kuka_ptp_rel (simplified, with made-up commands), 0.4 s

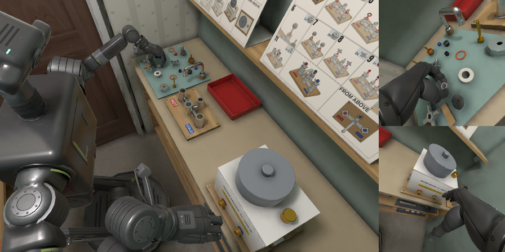R joints 89 82 -60 138 -102 87 -125, 361 -293 237, 0 0 -100, 100 0 0, 96, tips 15 -12 123, 21 106 124, 4 106 125, -13 107 122, -28 104 102. L joints -19 46 47 102 65 -75 -20, 327 578 27, 0 0 -100, -100 -2 0, 14, tips 16 -31 124, 24 -60 126, 7 -59 125, -10 -41 62, -21 -40 56. Torso joints 255. Base. Camera 347 -406 834, 8 56 -82, 99 -17 -2

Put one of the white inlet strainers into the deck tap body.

L: PTP_REL {A1 0.01, A2 0.20, A3 0.17, A4 0.15, A5 0.10, A6 -0.26, A7 0.21}
L: GRIP(0.5)
L: SET_thumb({thumb_x -0.4, thumb_y -1.2, thumb_z -0.2})
L: SET_ring({ring_x 0.1, ring_y 0.0, ring_z -2.7})
L: SET_little({little_x -0.6, little_y -0.4, little_z -2.5})
